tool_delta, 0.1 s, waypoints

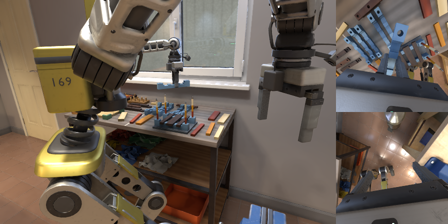R 234 171 389, 0 100 0, 21 0 -98, 110. L 33 210 1064, 0 100 0, 31 0 -95, 21. Base. Camera 402, -1 33 94, 100 4 0

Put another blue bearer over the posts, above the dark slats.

R500500501 L498519500499500519480 B500500500
